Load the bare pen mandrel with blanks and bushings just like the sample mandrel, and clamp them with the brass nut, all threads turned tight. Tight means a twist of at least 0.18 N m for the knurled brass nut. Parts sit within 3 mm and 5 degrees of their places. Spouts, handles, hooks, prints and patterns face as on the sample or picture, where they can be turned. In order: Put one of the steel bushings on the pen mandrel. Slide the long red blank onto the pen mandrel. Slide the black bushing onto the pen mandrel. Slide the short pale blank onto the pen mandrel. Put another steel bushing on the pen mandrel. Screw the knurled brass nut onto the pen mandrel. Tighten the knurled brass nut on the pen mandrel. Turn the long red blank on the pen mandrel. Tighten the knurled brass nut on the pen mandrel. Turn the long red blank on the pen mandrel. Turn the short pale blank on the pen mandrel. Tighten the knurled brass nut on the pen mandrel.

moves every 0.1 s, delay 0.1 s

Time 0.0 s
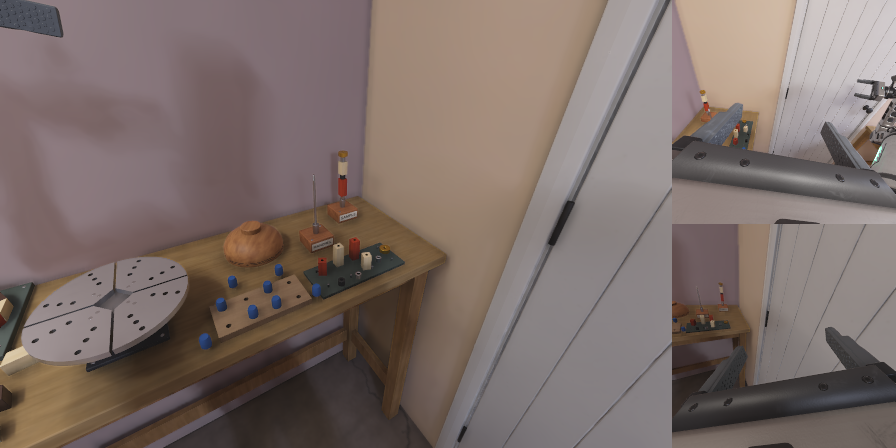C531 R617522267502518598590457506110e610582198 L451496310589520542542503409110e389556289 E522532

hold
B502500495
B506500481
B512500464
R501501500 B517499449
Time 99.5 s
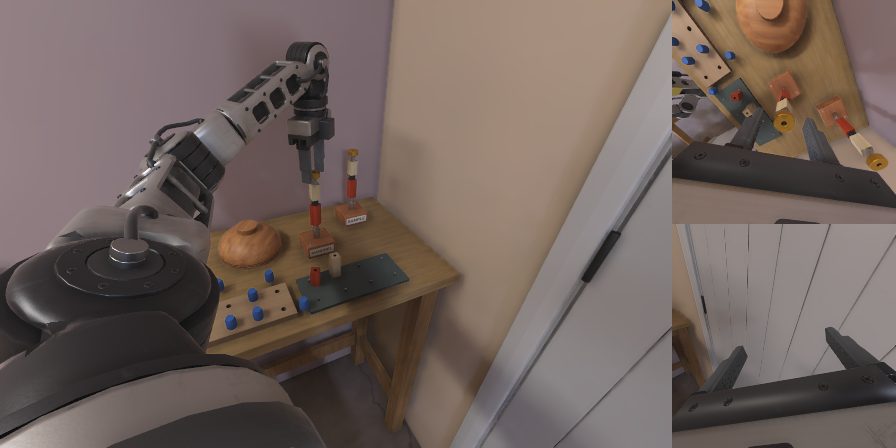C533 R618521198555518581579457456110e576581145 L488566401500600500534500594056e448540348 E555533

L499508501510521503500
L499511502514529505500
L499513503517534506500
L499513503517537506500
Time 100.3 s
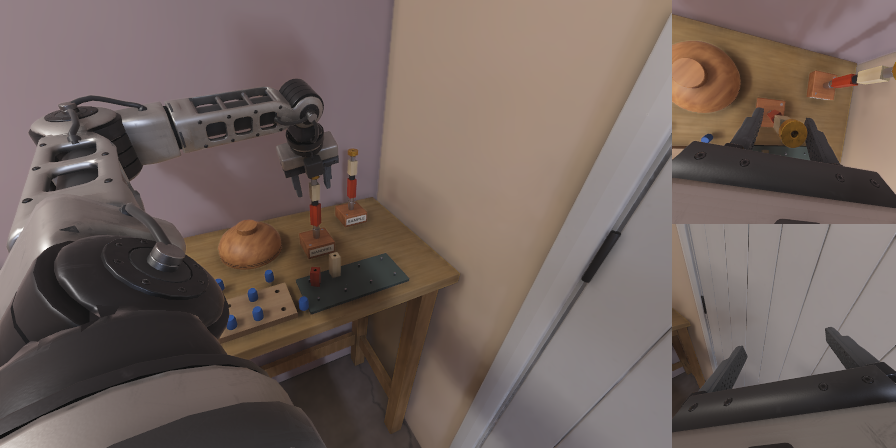C533 R618521198555518581579457456110e576581145 L488576402505590543596483524056e428529337 E555533

L503511501518537506500e482479481
L503512500517537506500
L503515499515531505500
L502520498511523503500
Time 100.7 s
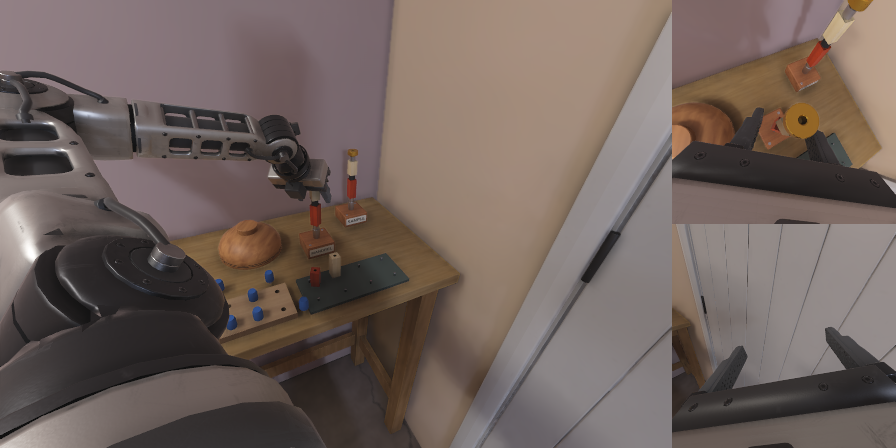C533 R618521198555518581579457456110e576582145 L489581402525578557594494467056e420520329 E555533

L501522497506514502500
L499519498
L500512498
L500505499500500499500
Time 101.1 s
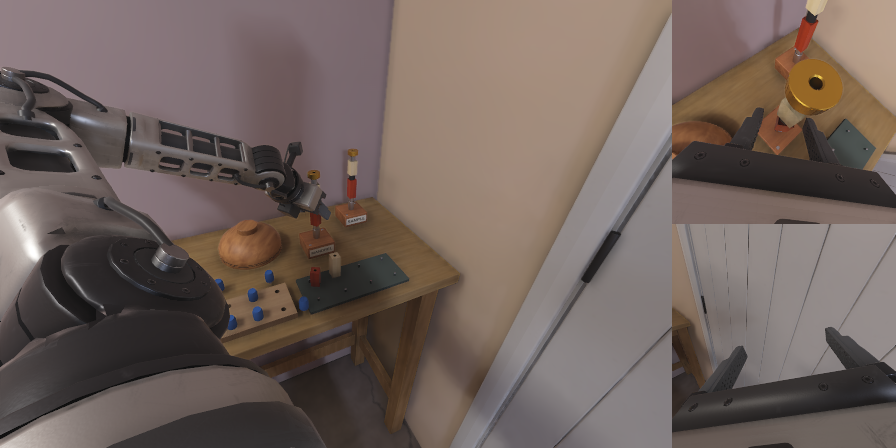C533 R618521198555518581579457456110e576582145 L489590401533574558587500451056e419519328 E555533

hold
hold
L500500501500500500460
L500500501500500500460
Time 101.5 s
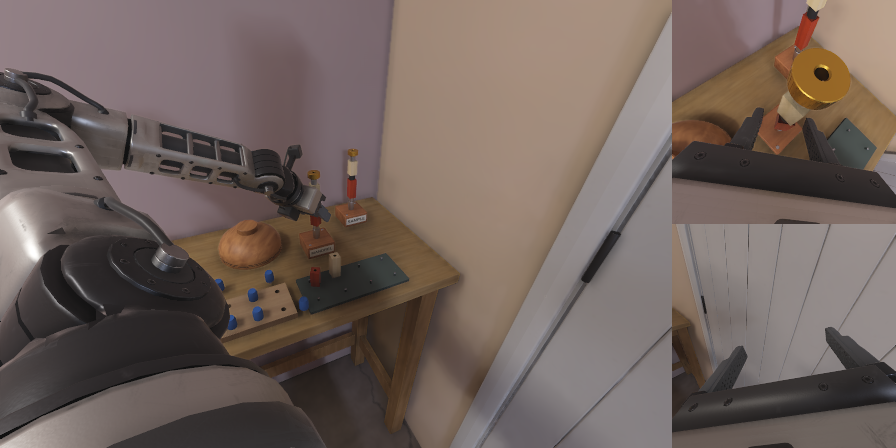C533 R618521198555518581579457456110e576582145 L489591401534574558587499451056e419519328 E555533

L500500500500500500460
L500500500500500500489
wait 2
L500500500500500500495
L500500500500501500500
L500500500500503500500
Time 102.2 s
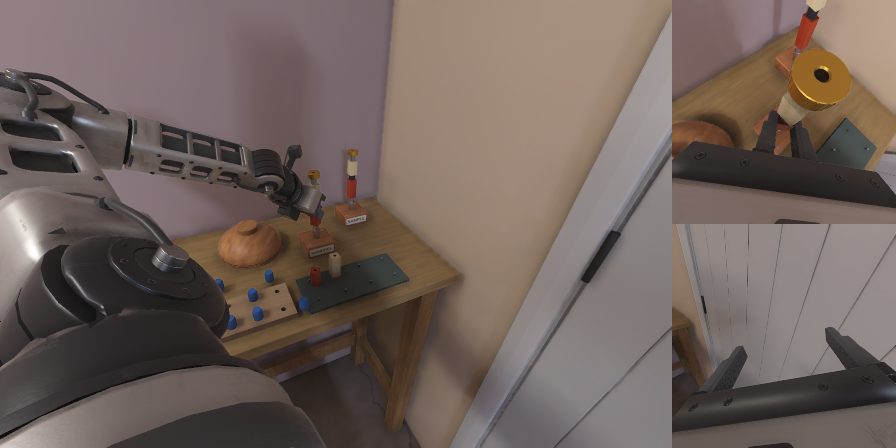C533 R618521198555518581579457456110e576582145 L489591401534574558587499450019e419519328 E555533

L500500500500505500500
L500500500500508500500
L500501500500510500500
L500501500500512500500
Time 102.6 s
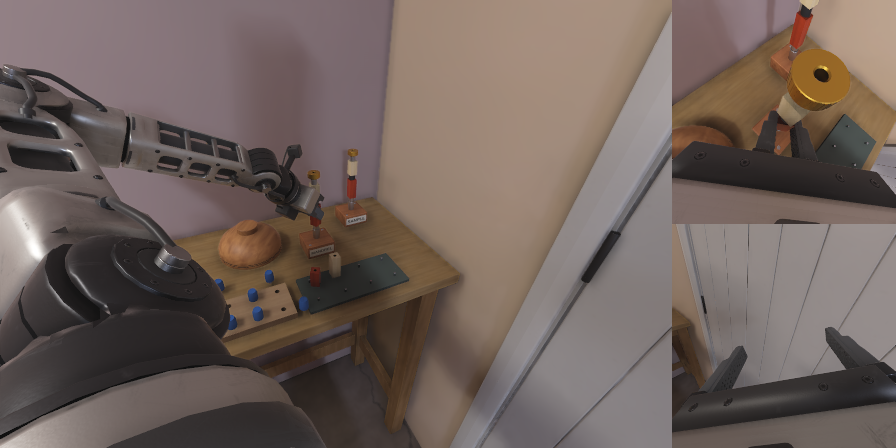C533 R618521198555518581579457456110e576582145 L489591401538574555583499444019e419518328 E555533

L500501500500514501500
L499501500500515501500
L499501500500516500500
L500501500500516500500
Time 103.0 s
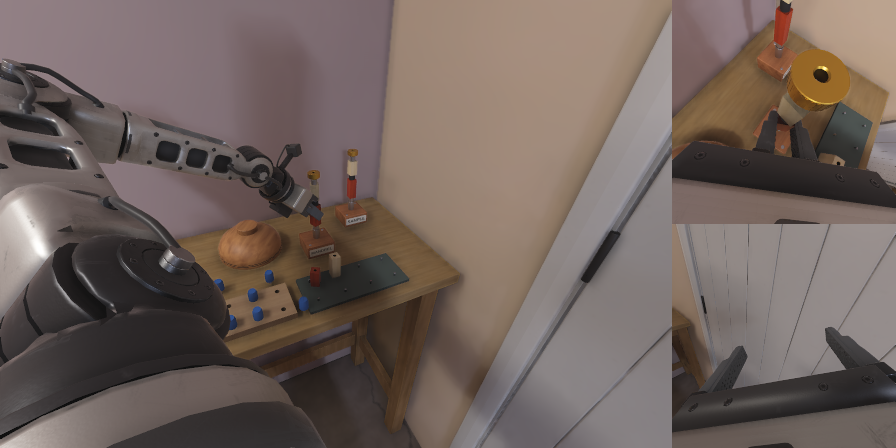C533 R618521198555518581579457456110e576582145 L489591401548574547570500428019e419517328 E555533

L500500500500515500500
L500500500500514500500
L500501500500513500500
L500500500501511500500
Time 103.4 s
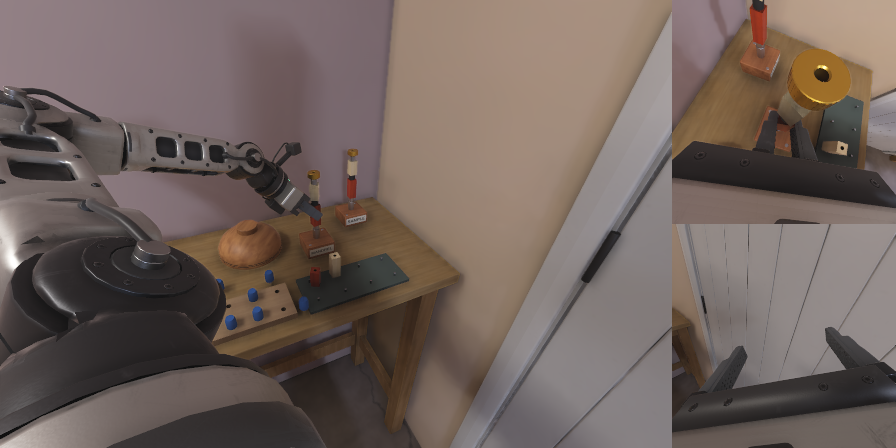C533 R618521198555518581579457456110e576582145 L489591401558574534551499414019e418524328 E555533

L500500500501508501500
L500500500500505500500
hold
L500500500500501500500
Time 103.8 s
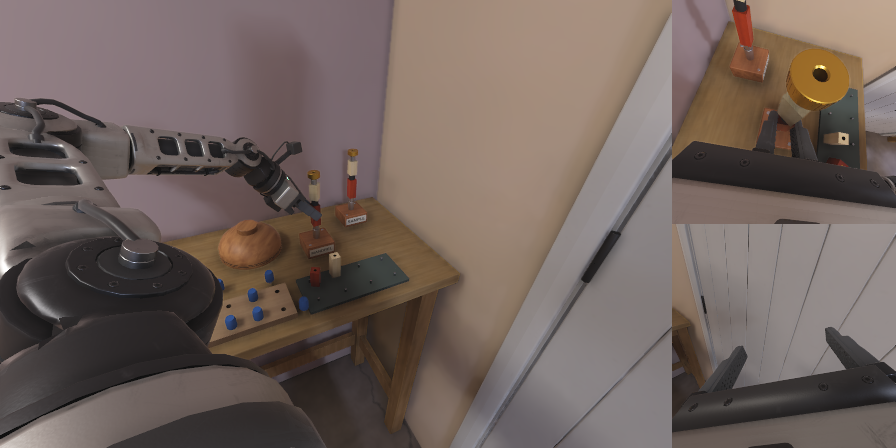C533 R618521198555518581579457456110e576582145 L489591401562574527540500408019e418526329 E555533

hold
hold
L500500500500500500529
hold
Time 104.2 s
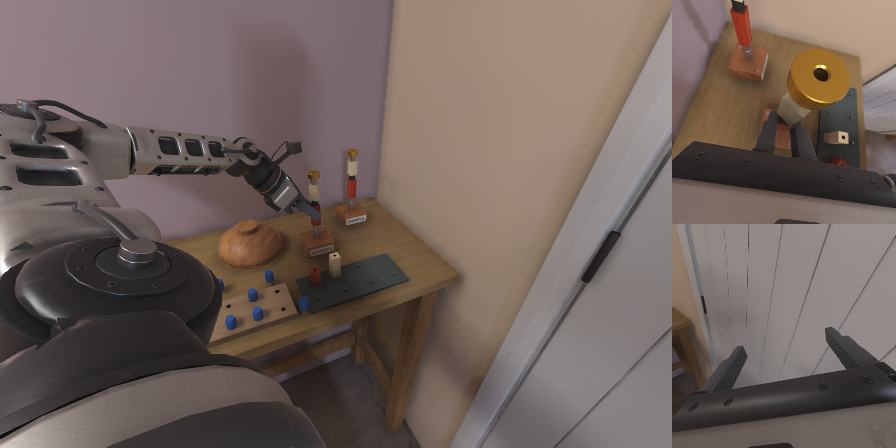C533 R618521198555518581579457456110e576582145 L489591401562574526539500408019e418527329 E555533

hold
hold
L500499500500501500500
L500495500500507501500
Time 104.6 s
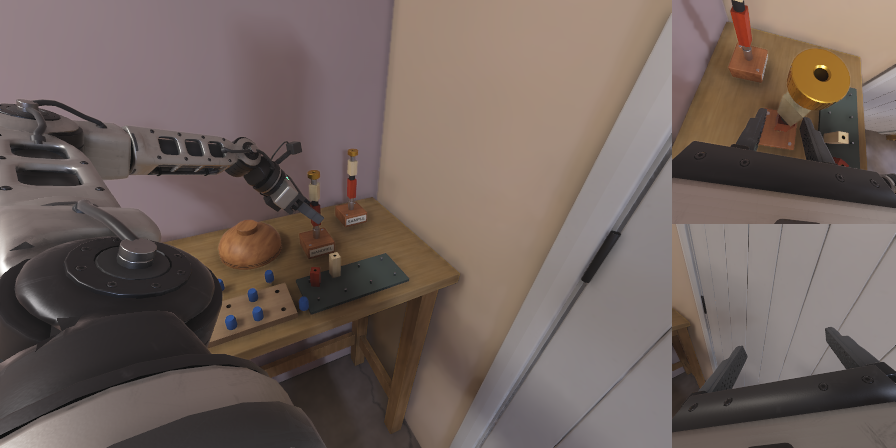C533 R618521198555518581579457456110e576582145 L489591401562574526539500408048e418527329 E555533

L501490500500514501500
L501484500500522500500
L501479499500529500500
L500478499500530501500
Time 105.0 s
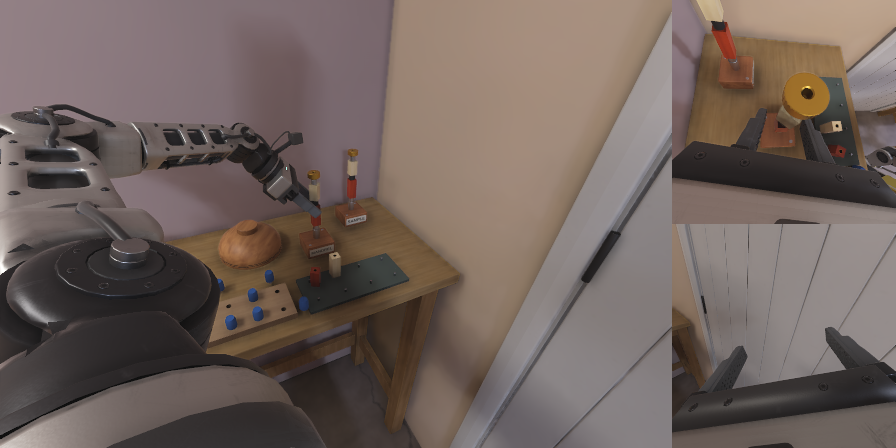C533 R618521198555518581579457456110e576582145 L489585401566574510514500401048e421529331 E555533

L500480498500527501500
L499486498500521501500
L499491499500514500500
L500496499
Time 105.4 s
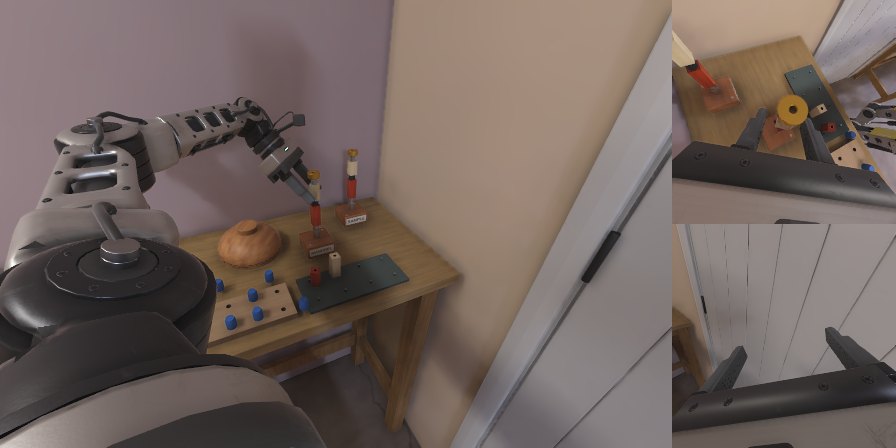C533 R618521198555518581579457456110e576582145 L489577400564575486478501402048e430533339 E555533

hold
L500500500500500501500
hold
hold
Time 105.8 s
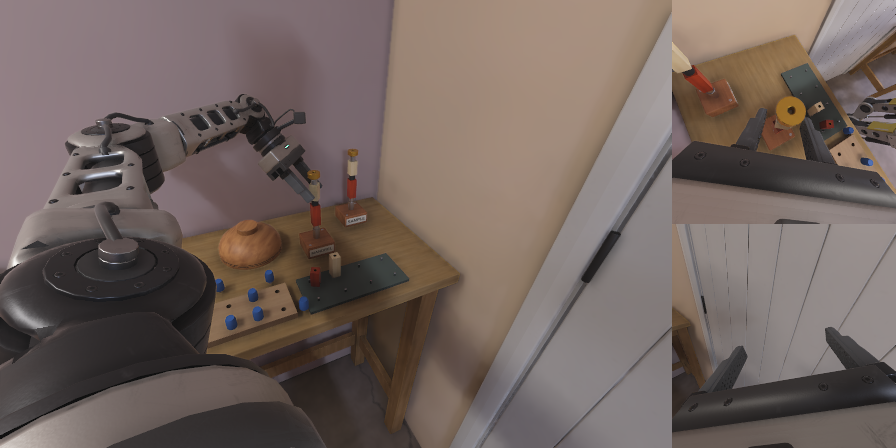C533 R618521198555518581579457456110e576582145 L489577400564575484475501403048e432534340 E555533

L500500500499500500467
hold
hold
hold
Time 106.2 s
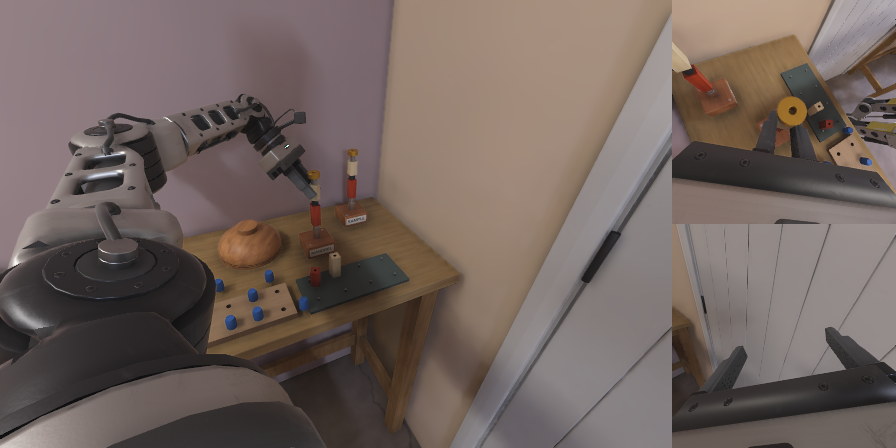C533 R618521198555518581579457456110e576582145 L489577400564575483475500403019e433534341 E555533

hold
L500500500501500500495
hold
L500499500
hold
L500499500500498500500
L501499500500495499500
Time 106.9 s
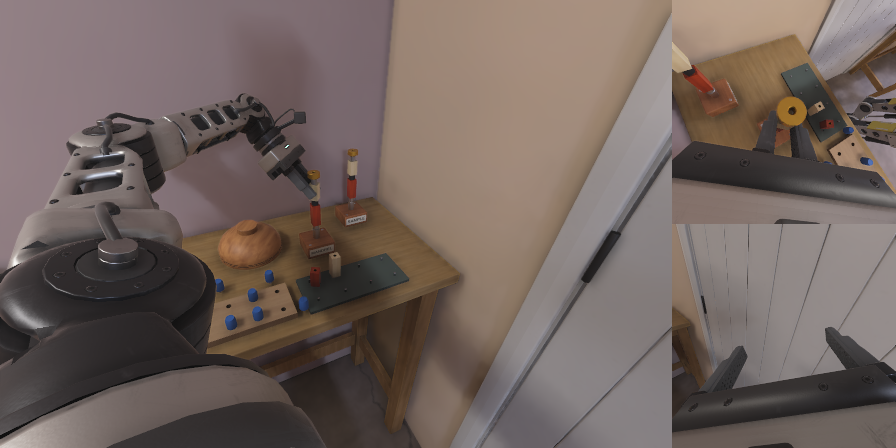C533 R618521198555518581579457456110e576582145 L489577400563576484475500403019e432534340 E555533

L500499500500492499500
L500499500500489500500
L500499500500486500500
L500499500500484499500
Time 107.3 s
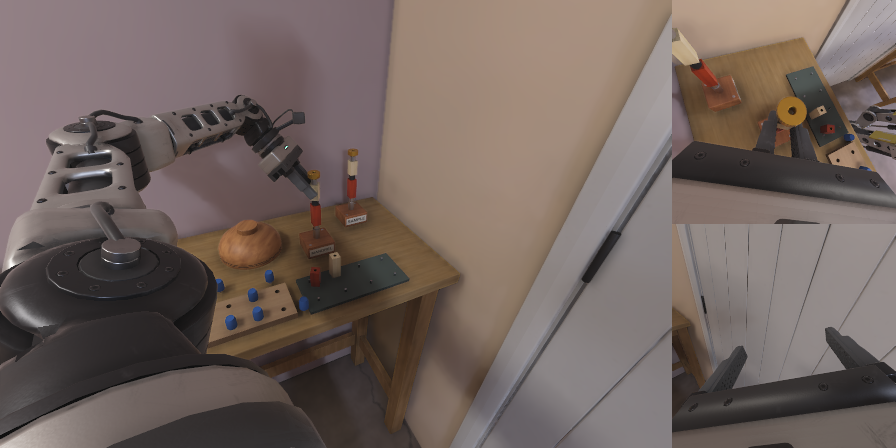C533 R618521198555518581579457456110e576582145 L489577400565575491486500401019e428533338 E555533

L500498500500483499500
L500499500500482500500e485495488
L500499501500482500500
L500499501500483500500
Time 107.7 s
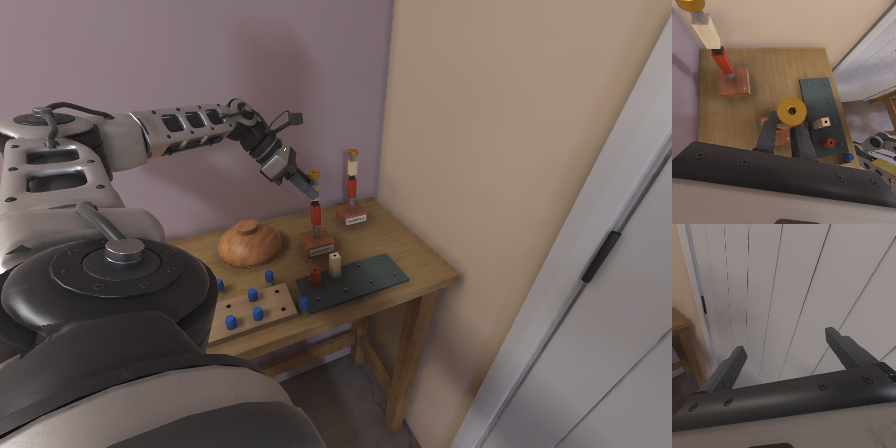C533 R618521198555518581579457456110e576582145 L489577401565575508512500401019e421529332 E555533

L500499501500485500500
L500498500500487499500
L500498500500490499500
L500498500500494500500
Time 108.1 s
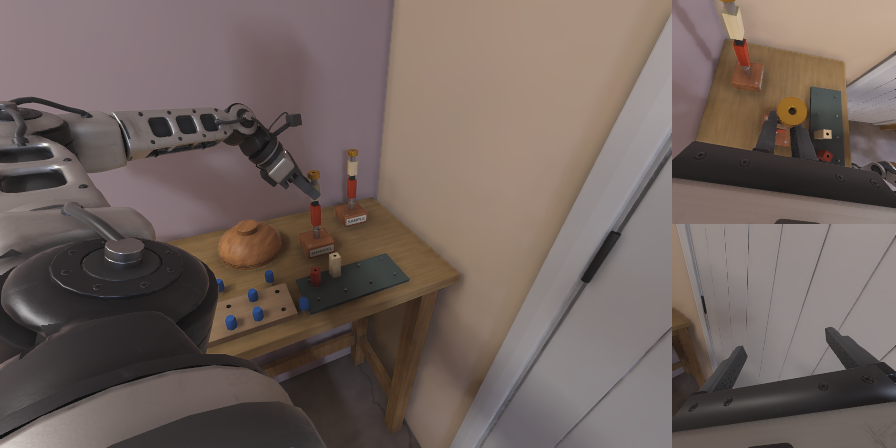C533 R618521198555518581579457456110e576582145 L489577401562575523535500406019e417527327 E555533

hold
hold
L500500500500500500500
hold
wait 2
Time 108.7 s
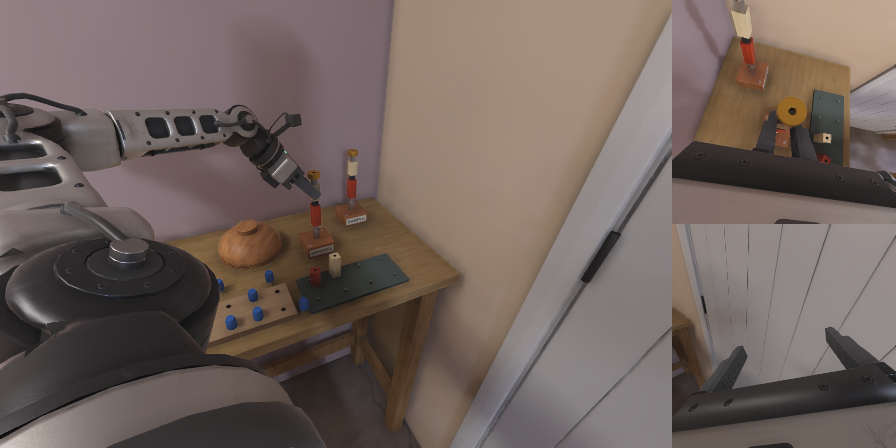C533 R618521198555518581579457456110e576582145 L489577401560575526540500408019e417526327 E555533

hold
L500500500500500500535
hold
hold
hold
